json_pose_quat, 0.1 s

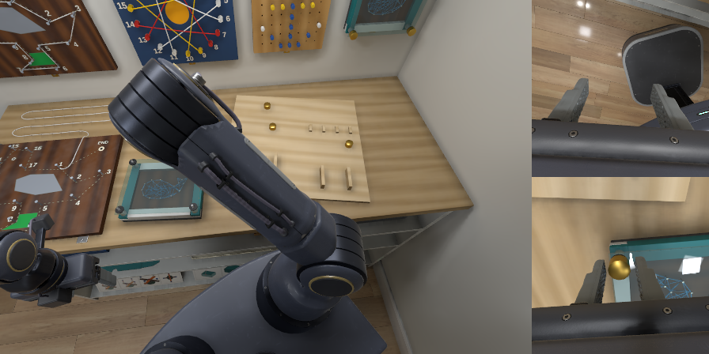R 513 -141 72, 0 0 -100, -84 55 0, 34. L 311 200 121, 0 0 -100, -35 -94 0, 72. Base. Head -36 58. Camera 28 -39 690, 43 -31 -85, -59 -81 0
{"right": {"position": [0.513, -0.141, 0.072], "rotation": [0.000, 0.476, -0.879, -0.002], "gripper": 0.034}, "left": {"position": [0.311, 0.200, 0.121], "rotation": [0.000, -0.984, 0.177, 0.000], "gripper": 0.072}, "base": [0.000, 0.000, 0.000], "head": [-0.627, 1.015]}

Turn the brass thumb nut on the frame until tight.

{"right": {"rotation": [0.001, 0.675, -0.738, -0.002], "gripper": 0.039}, "left": {"rotation": [0.001, -0.984, 0.177, 0.000]}, "head": [-0.625, 1.015]}
